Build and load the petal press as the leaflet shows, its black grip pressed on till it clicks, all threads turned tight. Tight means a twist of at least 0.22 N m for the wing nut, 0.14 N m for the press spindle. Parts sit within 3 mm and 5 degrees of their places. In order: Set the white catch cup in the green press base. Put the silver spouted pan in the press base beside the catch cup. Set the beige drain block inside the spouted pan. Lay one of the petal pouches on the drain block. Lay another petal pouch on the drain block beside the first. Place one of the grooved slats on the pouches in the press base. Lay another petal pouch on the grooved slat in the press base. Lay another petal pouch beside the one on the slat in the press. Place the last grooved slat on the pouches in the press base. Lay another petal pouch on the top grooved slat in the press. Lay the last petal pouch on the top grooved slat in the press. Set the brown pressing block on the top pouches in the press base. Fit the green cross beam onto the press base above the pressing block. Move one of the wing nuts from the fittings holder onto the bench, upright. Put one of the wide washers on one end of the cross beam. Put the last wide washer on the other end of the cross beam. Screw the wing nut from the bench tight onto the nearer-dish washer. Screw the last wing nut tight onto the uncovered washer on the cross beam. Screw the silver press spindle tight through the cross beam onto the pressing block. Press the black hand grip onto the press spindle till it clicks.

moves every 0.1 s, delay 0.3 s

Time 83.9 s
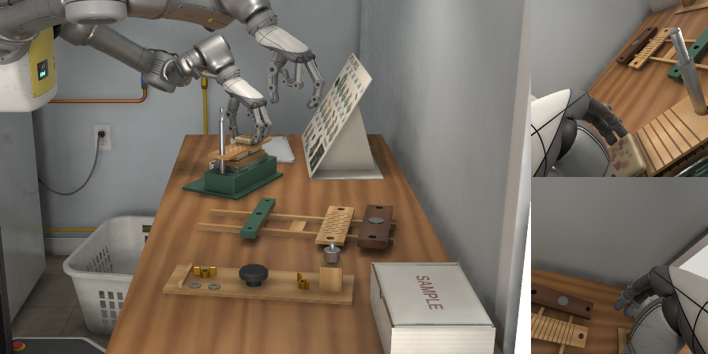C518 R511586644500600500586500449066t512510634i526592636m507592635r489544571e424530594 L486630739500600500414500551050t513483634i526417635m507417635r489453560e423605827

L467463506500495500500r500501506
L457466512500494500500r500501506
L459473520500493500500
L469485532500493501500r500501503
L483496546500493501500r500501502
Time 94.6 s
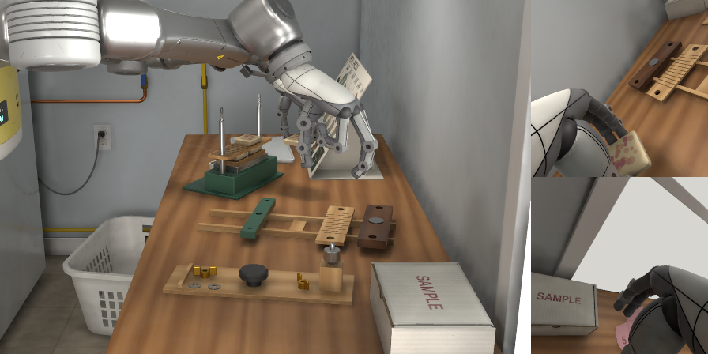C518 R522587533500600500586500449066t512510634i526592636m507592635r489544571e434530482 L514625717500600500414500550045t513480634i526419636m507419635r489453560e404579752

L446492513500499500500t500488498
L450494511t500488498
L460500507t500488498
L472508504t500488498
L485515501t500488498
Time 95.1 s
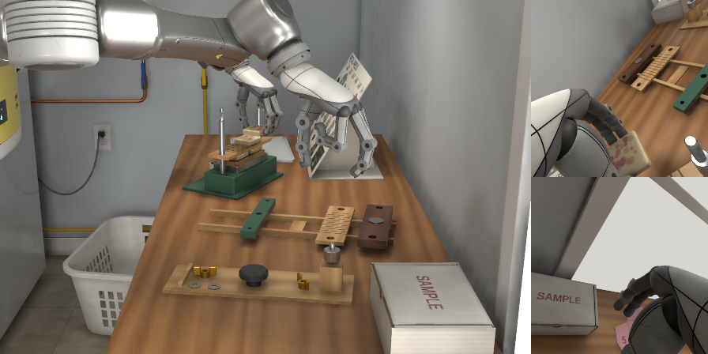C518 R521586533500600500586500449066t512510634i526592636m507592635r489544571e434530482 L487621725501600500413501549045t513480634i526419636m507419635r489453560e378562762

L494518500t500488498
L498513500t500488498
Lt500488498
Lt500488498
Lt500488498
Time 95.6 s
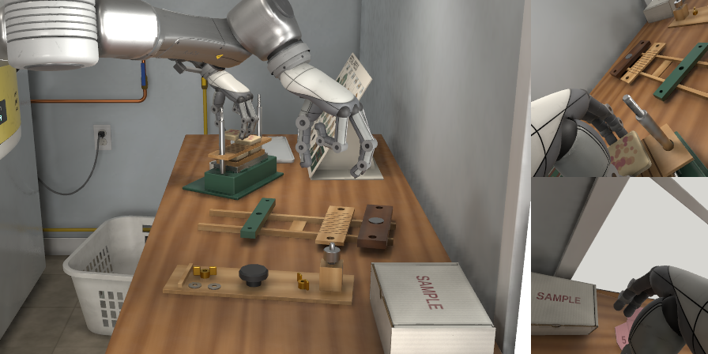C518 R522586533500600500586500449066t512510634i526592636m507592635r489544571e434530482 L477627726500600500413500549045t513480634i526419636m507419635r489453560e373560763

L498499499t500488498
Lt500488498
L500500499t500488498
L502500500500501500500t500488498
L502503500t500488498
